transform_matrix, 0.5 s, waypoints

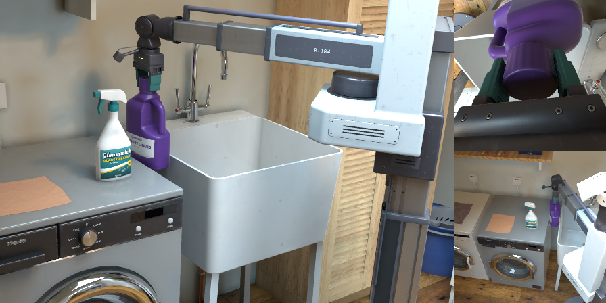R 704 -108 237, 0 0 -100, 83 -56 0, 57. Base. Camera -58 1784 723, 24 -92 -32, -96 -27 5
matrix: 0.557 0.830 -0.004 0.704 0.830 -0.557 -0.002 -0.108 -0.004 -0.002 -1.000 0.237; gripper: 0.057
base: 0.000 0.000 0.000

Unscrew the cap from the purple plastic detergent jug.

matrix: 0.557 0.830 -0.004 0.703 0.830 -0.557 -0.002 -0.109 -0.004 -0.002 -1.000 0.285; gripper: 0.047
